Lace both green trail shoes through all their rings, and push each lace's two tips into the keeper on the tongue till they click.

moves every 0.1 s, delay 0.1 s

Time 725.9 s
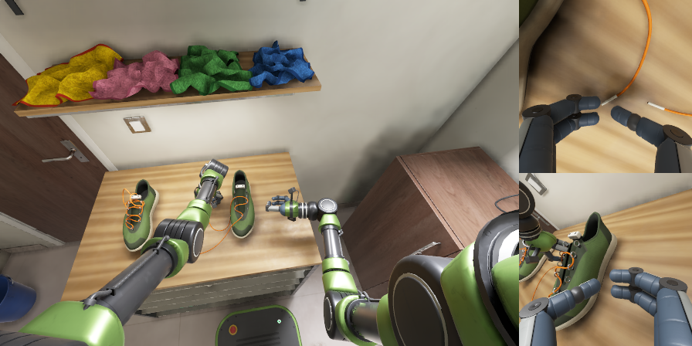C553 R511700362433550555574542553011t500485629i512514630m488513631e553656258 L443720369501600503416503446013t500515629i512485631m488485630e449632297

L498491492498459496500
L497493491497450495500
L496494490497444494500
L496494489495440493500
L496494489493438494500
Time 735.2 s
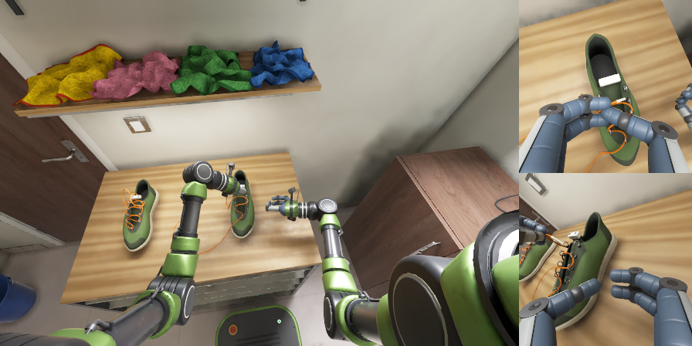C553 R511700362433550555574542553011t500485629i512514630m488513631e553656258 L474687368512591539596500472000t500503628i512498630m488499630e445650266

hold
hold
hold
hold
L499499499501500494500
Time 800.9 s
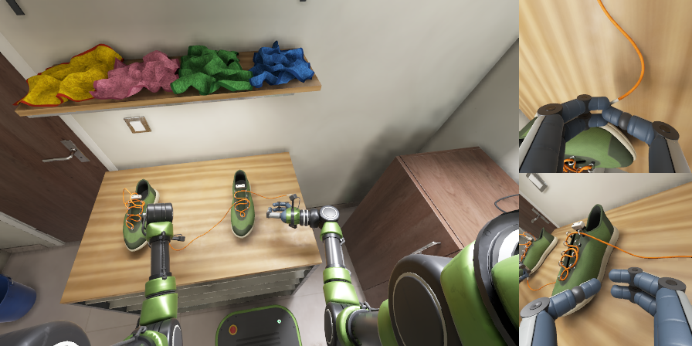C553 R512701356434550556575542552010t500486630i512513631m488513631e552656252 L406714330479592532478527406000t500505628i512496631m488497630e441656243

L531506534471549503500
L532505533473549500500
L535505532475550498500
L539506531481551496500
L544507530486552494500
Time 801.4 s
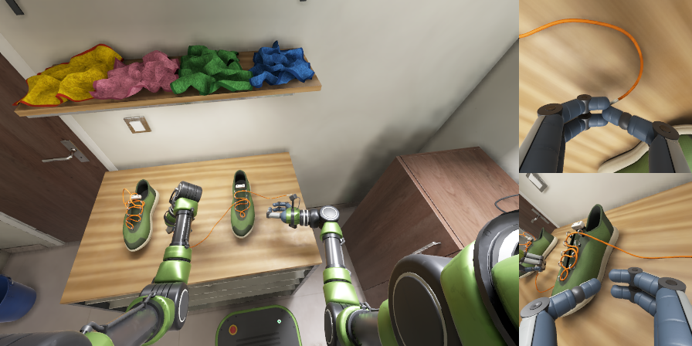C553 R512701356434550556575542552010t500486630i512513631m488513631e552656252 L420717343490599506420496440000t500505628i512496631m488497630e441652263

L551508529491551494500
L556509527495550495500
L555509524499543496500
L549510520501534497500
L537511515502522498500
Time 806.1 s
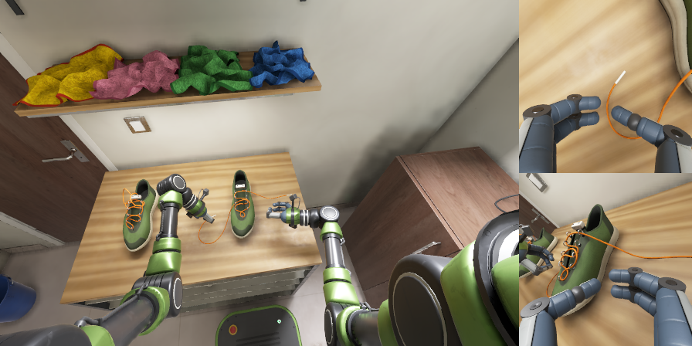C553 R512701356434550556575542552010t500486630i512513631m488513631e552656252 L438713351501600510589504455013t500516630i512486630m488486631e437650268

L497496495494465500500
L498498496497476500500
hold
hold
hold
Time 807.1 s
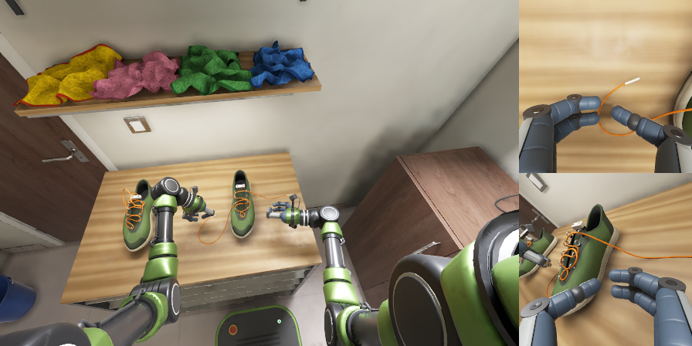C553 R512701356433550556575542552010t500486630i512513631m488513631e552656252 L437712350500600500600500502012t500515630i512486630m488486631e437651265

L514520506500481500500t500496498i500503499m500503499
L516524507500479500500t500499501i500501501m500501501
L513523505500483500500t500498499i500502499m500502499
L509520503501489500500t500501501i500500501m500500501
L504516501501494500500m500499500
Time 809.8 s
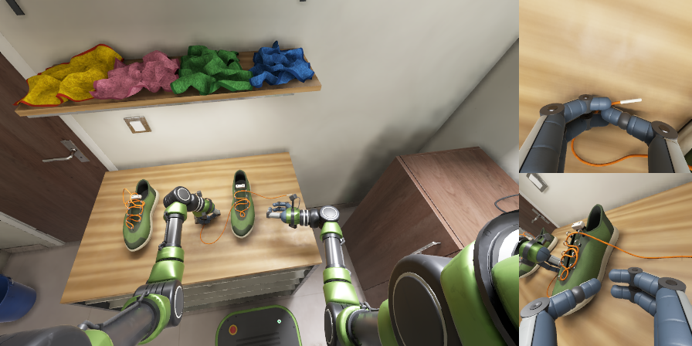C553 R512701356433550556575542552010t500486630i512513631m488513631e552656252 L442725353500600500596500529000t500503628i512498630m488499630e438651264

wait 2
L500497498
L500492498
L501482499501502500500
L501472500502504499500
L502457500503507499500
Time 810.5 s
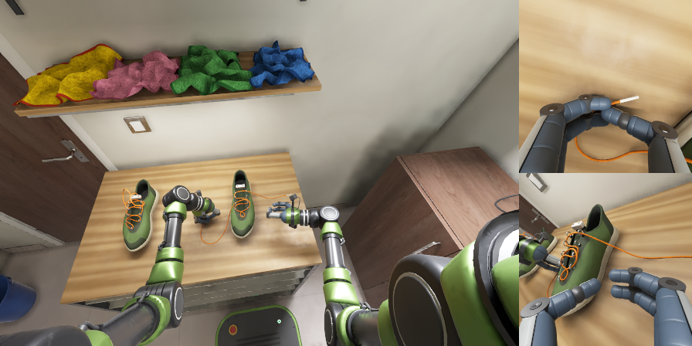C553 R512701356433550556575542552010t500486630i512513631m488513631e552656252 L443722353500600501596500528000t500503628i512498631m488499630e439652263

L502445501504510498500
L503434502505512498500
L506430503506515498500
L517432506509520499500
L531441509511525499500
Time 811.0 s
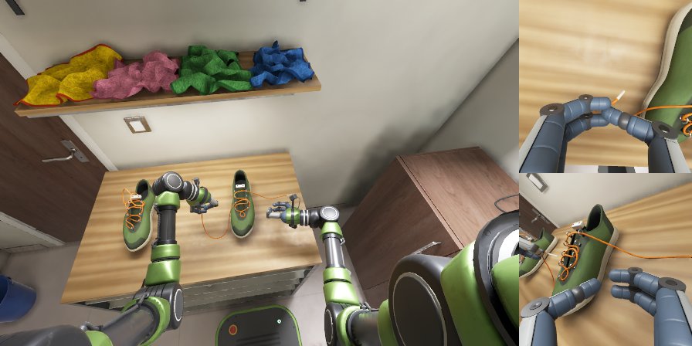C553 R512701356433550556575542552010t500486630i512513631m488513631e552656252 L444698354503600508599496512000t500504628i512498631m488499630e438652262

L547459514514529499500
L557478517515530500500
L558494517512524500500
L553503515508517500500
L543507512
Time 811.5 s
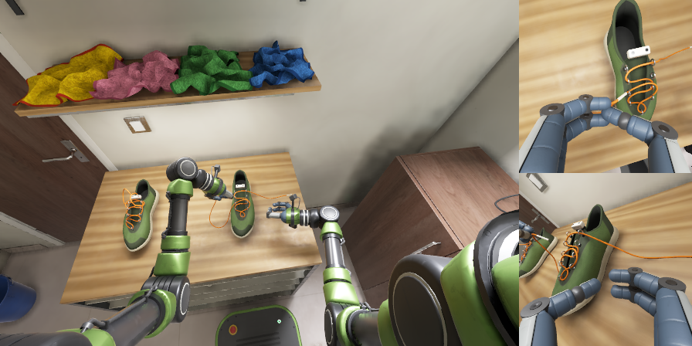C553 R512701356434550556575542552010t500486630i512513631m488513631e552656252 L464686361508597523597498475000t500504628i512498631m488499630e442650267

L533508510
L521506506
L510503503501500500500
L504501500
hold
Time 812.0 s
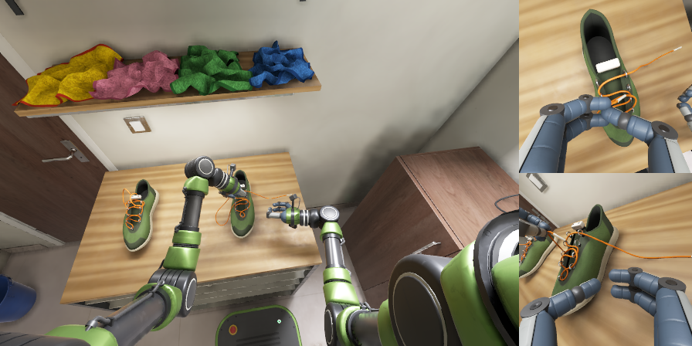C553 R512701356433550556575542552010t500486630i512513631m488513631e552656251 L474688364510596525595498470000t500504628i512498631m488499630e445649270

hold
hold
hold
L499499499501500493500
L499499498502500486500
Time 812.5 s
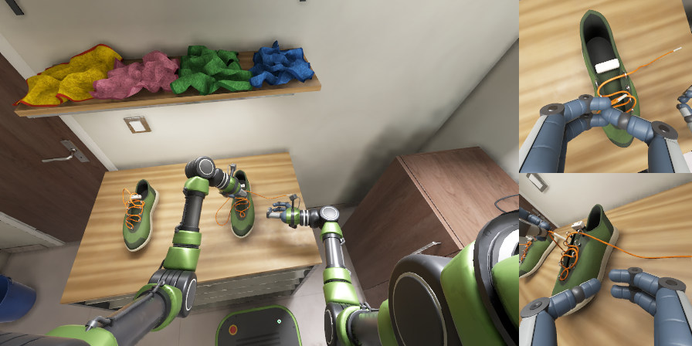C553 R512701356433550556575542552010t500486630i512513631m488513631e552656252 L475688364510596526595498470000t500503628i512498631m488499630e446649270

L498499498502500479500
L498498498503500474500
L498498498503500474500
L499498498503500477500
L500499498502500484500
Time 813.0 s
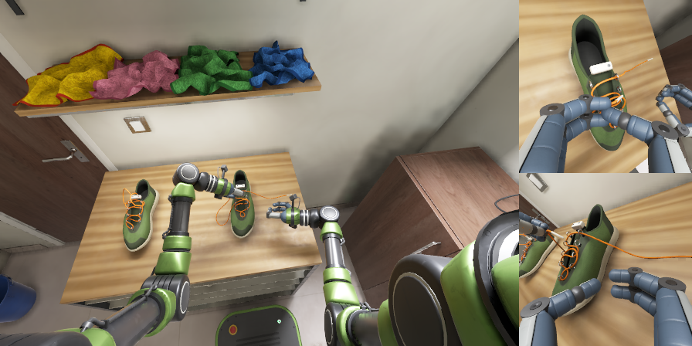C553 R512701356433550556575542552010t500486630i512513631m488513631e552656252 L475688364538588528591471469000t500504628i512498631m488499630e442650268

L500499499
hold
hold
hold
hold
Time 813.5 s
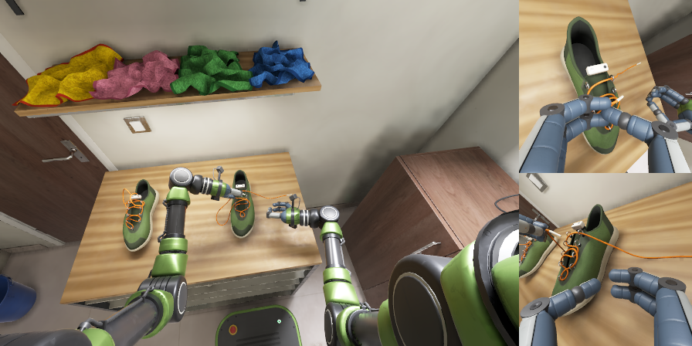C553 R512701356433550556575542552010t500486630i512513631m488513631e552656252 L475688364547583529587462469000t500503628i512498631m488499630e440650267

L499501499500495500500
L499503498500490500500
L499504497500487500500
L499505497500486500500
L499507498500487500500
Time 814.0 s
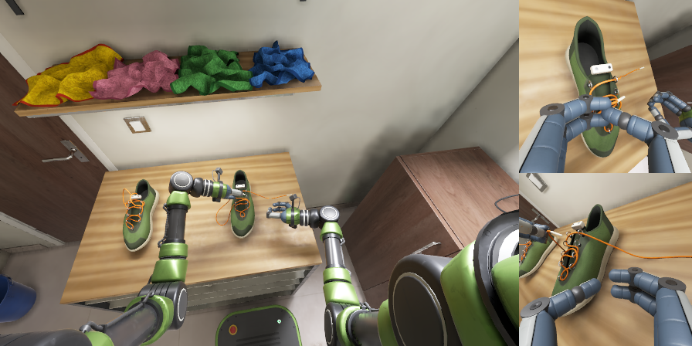C553 R512701356433550556575542552010t500486630i512513631m488513631e552656252 L475689364544583534590462478000t500503628i512498631m488499630e441652263

L499510498500488500500
L501512499
L503513499
hold
L502505500501499500500
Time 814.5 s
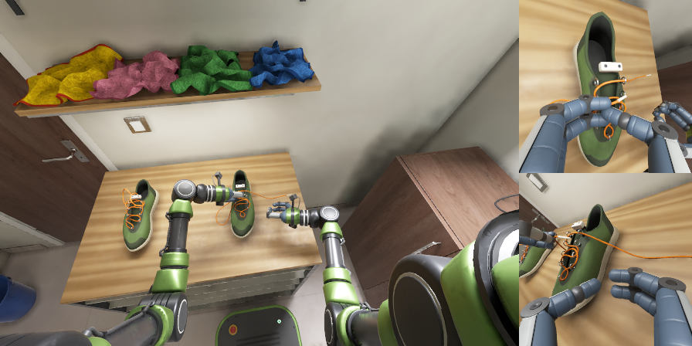C553 R512701356433550556575542552010t500486630i512513631m488513631e552656252 L475693364539583539592462489000t500503628i512498631m488499630e441653258

hold
L500500499
hold
hold
hold
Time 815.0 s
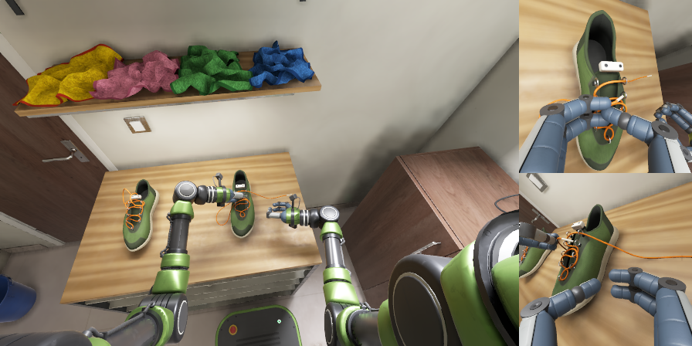C553 R512701356433550556575542552010t500486630i512513631m488513631e552656252 L475694364539583539592462490000t500503628i512498631m488499630e442653257

L501501499
L503503499
L504504499
L505504500
L505503500
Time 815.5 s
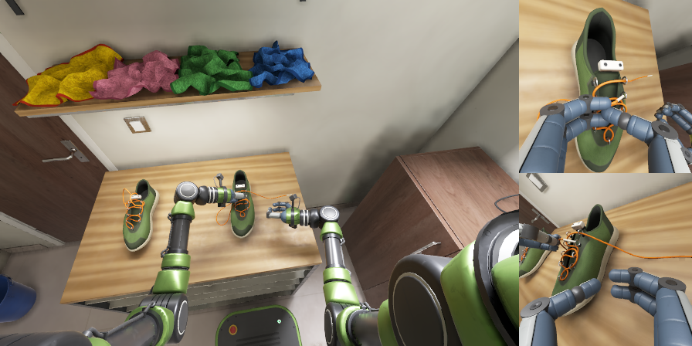C553 R512701356433550556575542552010t500486630i512513631m488513631e552656252 L476695364539583539592462490000t500503628i512498631m488499630e442653257

L505503501
L504502500
hold
hold
hold
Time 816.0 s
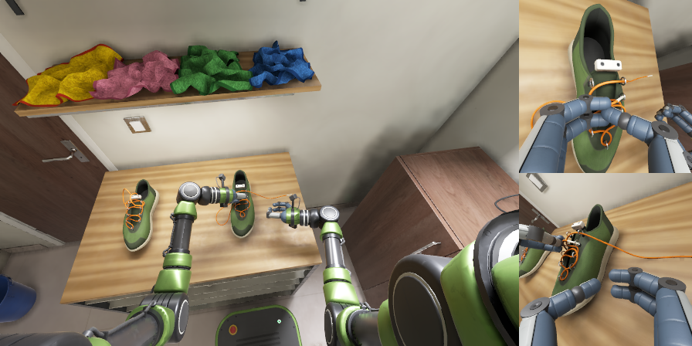C553 R512701356433550556575542552010t500486630i512513631m488513631e552656252 L478696364539583539592462490000t500503628i512498631m488499630e442653258

L501500499499500501500
L502500500499500503500
L502500500498500505500
L502499500498500506500
L501499500498499506500
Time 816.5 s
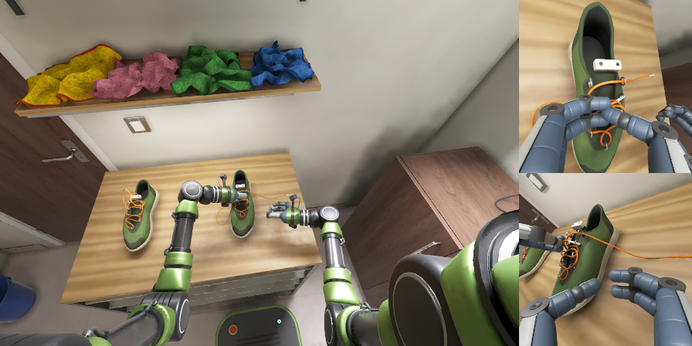C553 R512701356433550556575542552010t500486630i512513631m488513631e552656252 L478697365536585538593465490000t500503628i512498631m488499630e442653258

L501499500498499507500
L501499499497499507500
L501499499497500508500
L501499500497500508500
L502499500497500508500
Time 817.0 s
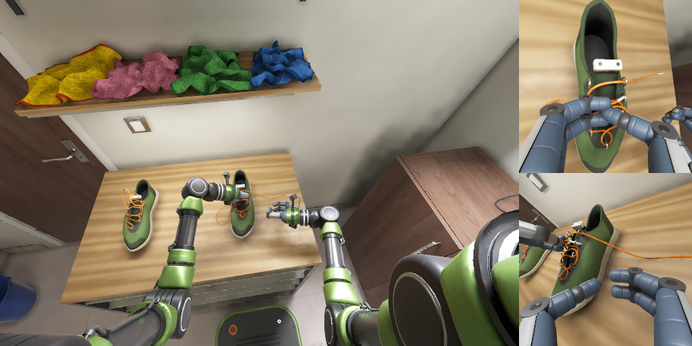C553 R512701356433550556575542552010t500486630i512513631m488513631e552656252 L478697365527590535596474492000t500503628i512498631m488499630e443653260

L502498500497499508500
L502498500497499508500
L501499499497499508500
L502499499497500508500
L502500500497500509500
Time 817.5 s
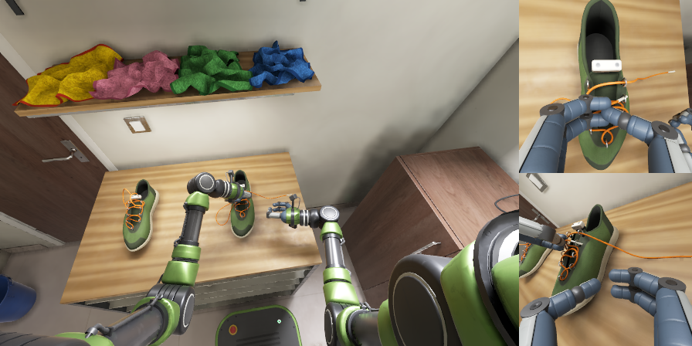C553 R512701356433550556575542552010t500486630i512513631m488513631e552656252 L479697365516594531599485494000t500503628i512498631m488499630e445652262

L502499500497499509500
L502500500497499509500
L502500500497499508500
L503500500497500508500
L503500500498500508500
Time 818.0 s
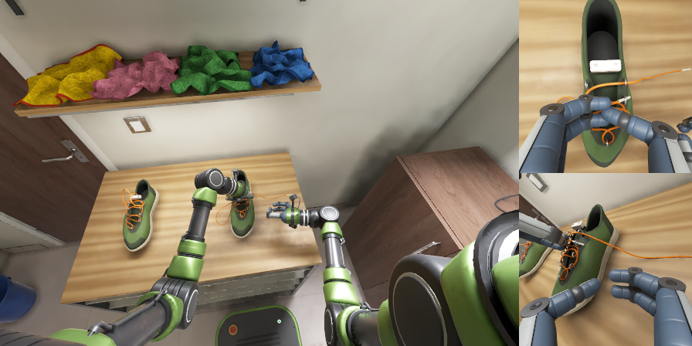C553 R512701356433550556575542552010t500486630i512513631m488513631e552656252 L480697365505596527600496495000t500503628i512498631m488499630e447651265

L503500500498500508500
L503501500497499508500
L503501500497499508500
L504501500497499508500
L504501499497500509500
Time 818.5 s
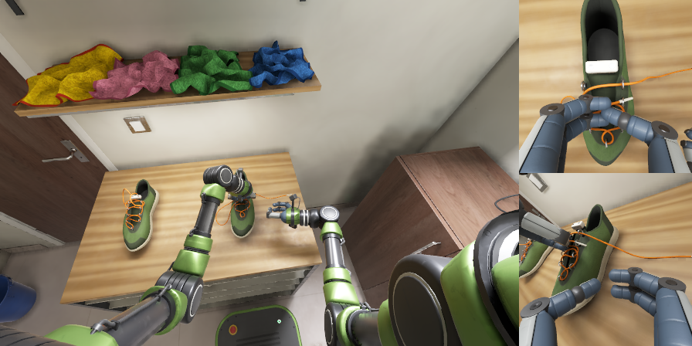C553 R512701356433550556575542552010t500486630i512513631m488513631e552656252 L481697366494597524600508496000t500503628i512498631m488499630e449650268

L504501499497500508500
L502500499498500506500
hold
hold
hold
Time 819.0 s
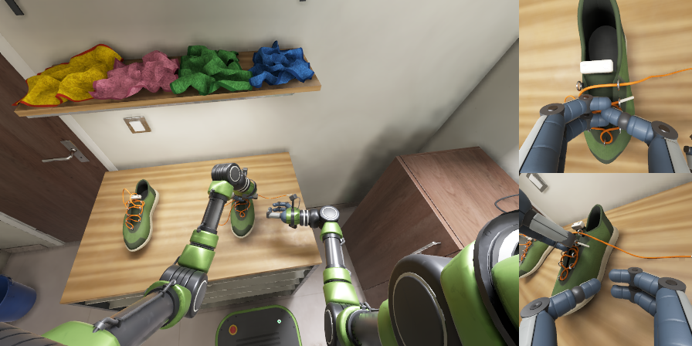C553 R512701356433550556575542552010t500486630i512513631m488513631e552656252 L482698366485597521599516495000t500503628i512498631m488499630e452648271

hold
Lt500491494i500508495m500506496
Lt500498497i500502497m500500498
Lt500505500i500495499m500493500
Lt500507501i500492500m500492500
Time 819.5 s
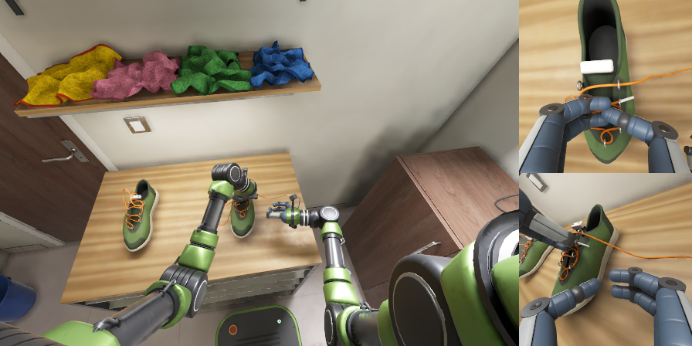C553 R512701356433550556575542552010t500486630i512513631m488513631e552656252 L482698366485597521599516495000t500504627i512498630m488498630e452648271

L500499499t500507502i500492501m500493501
Lt500504502i500496501
hold
hold
hold
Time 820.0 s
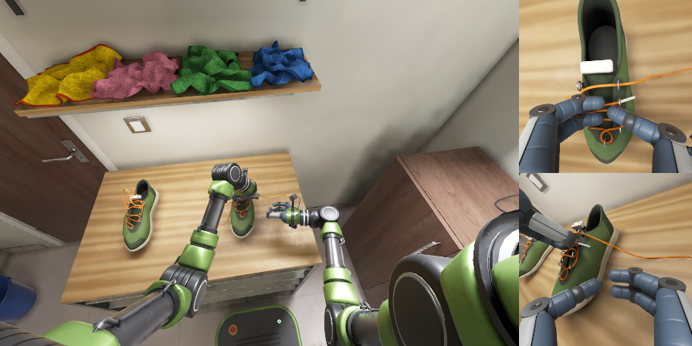C553 R512701356433550556575542552010t500486630i512513631m488513631e552656252 L482698366485597521599516495003t500511629i512490631m488490631e452648271

hold
R498498501499498499500 L500496499
R494497504497495496500 L499492499
R489494510495491493500 L497487499
R483492515492486489500 L493484498
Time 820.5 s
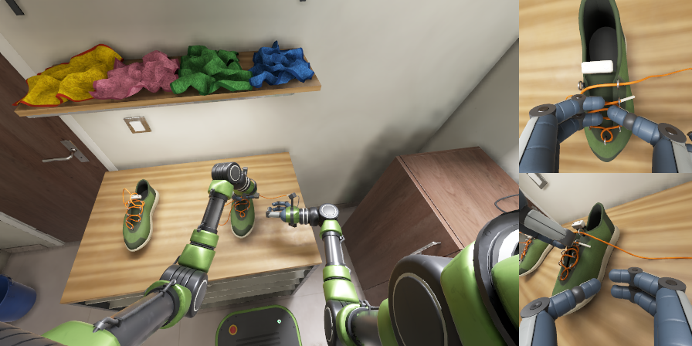C553 R511701357433552553574541553010t500486630i512513631m488513631e552656253 L482696366485597521599516495003t500511630i512490631m488490631e452648272

R480490519490482487500 L486483498
R477489521489479487500 L478484497
R476490521489477488500 L477487497
R475490521489477490500 L484492497
R474493517491480492500
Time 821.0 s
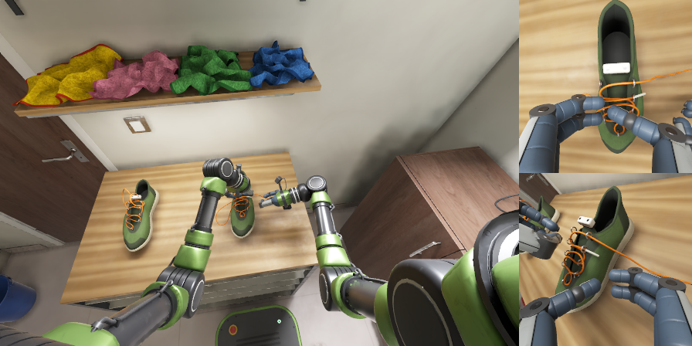C553 R502698364432569526564538567010t500486630i512513631m488513631e552653273 L475691365485597521599516495003t500511630i512490631m488490631e450648271

R474497510493487495500
R478500503496492497500
R486501500
hold
hold
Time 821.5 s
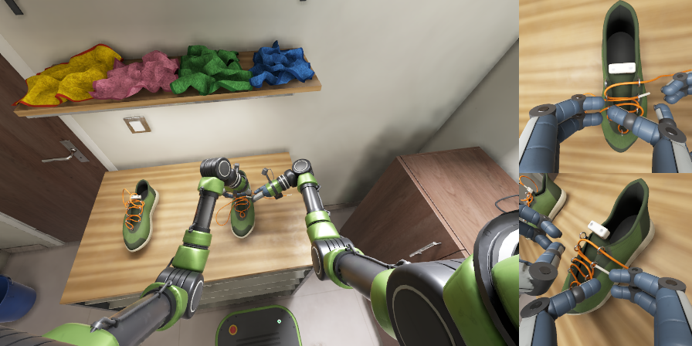C553 R494698367434574510555540573010t500486630i512513631m488513631e549648289 L474690365485597521599516495003t500511630i512490631m488490631e450649270

hold
R500499499
R499500499 L499499499501500499500t500503500i500497500m500497500
R495503499503500497500 L492499498504501495500
R491507499505500495500 L484499496508503489500t500503500i500497500
R490509499505500495500 L471499494514507481500
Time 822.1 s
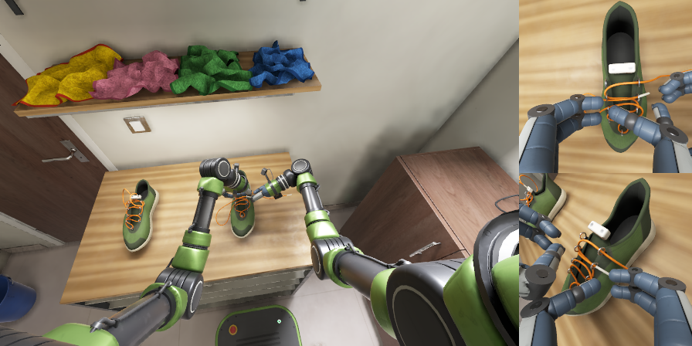C553 R493698367434574510556539573010t500486630i512513631m488513631e548647289 L474690365486597522599515495007t500513630i512488631m488488631e449649269

R490509499504500496500 L462500492520509474500
R492508499 L456505489526511469500
R495506499 L455512485530511466500
R497504500 L459519482531511466500
L465524480530509468500
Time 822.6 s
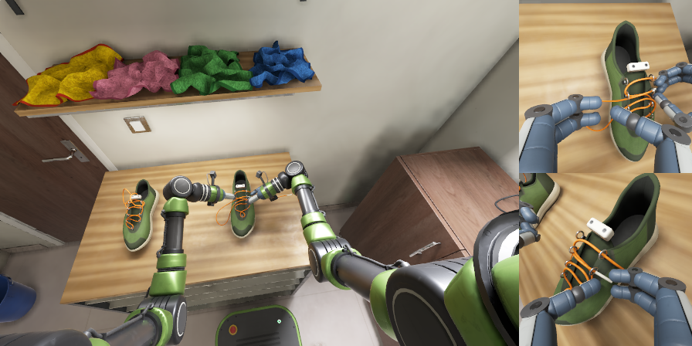C553 R490702368438577514557532575010t500486630i512513631m488513631e547648289 L461692362524586546597483482010t500515630i512487631m488487631e441654254

L474523482526507473500
L481519486521505479500
L489511491514503487500
L494505496507501494500
L499501498
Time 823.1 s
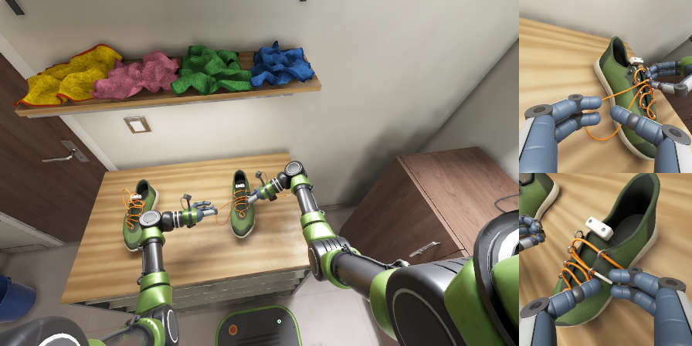C553 R490702368438577514558532575011t500486630i512513631m488513631e547647290 L451699357555552565583459463010t500515630i512487631m488487631e437655249

hold
hold
hold
L500499499
hold
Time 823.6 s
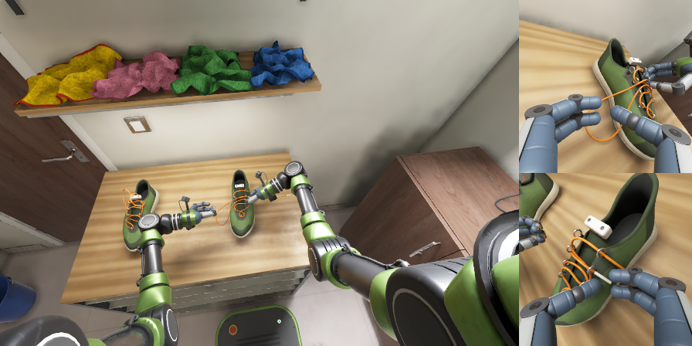C553 R490703368438577514558532575010t500486630i512513631m488513631e547647289 L450700356556550566583458462010t500515630i512487631m488487631e437655249

hold
hold
hold
hold
hold
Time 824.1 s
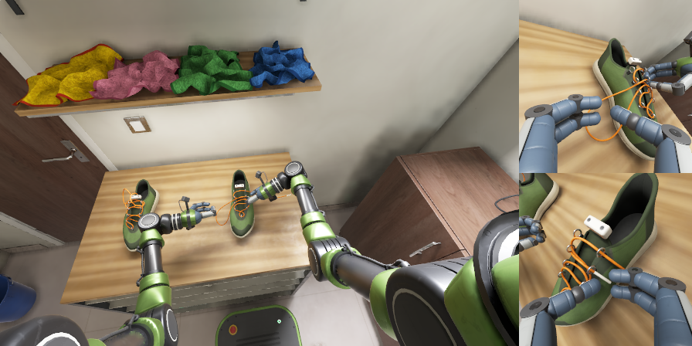C553 R490703368438577514558532575010t500486630i512513631m488513631e547647289 L450700356556550566583458462010t500515630i512487631m488487631e437655249

hold
hold
hold
hold
hold
